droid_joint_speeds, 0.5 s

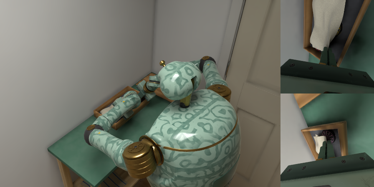R joints 94 52 -105 109 -151 64 -40, 579 -234 854, 56 7 -83, -82 -10 -56, 2. L joints 78 3 -86 86 69 -111 34, 556 -39 853, 55 7 -83, -82 -10 -56, 2. Torso joints 269. Base. Camera -347 676 1944, 55 -55 -63, -70 -72 1

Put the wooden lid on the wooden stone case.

[-0.02, 0.02, -0.01, 0.05, -0.07, 0.01, 0.04, 0.88, -0.02, 0.00, -0.02, 0.04, -0.03, -0.02, 0.05, 0.88, 0.000, 0.000, 0.000, 0.000]
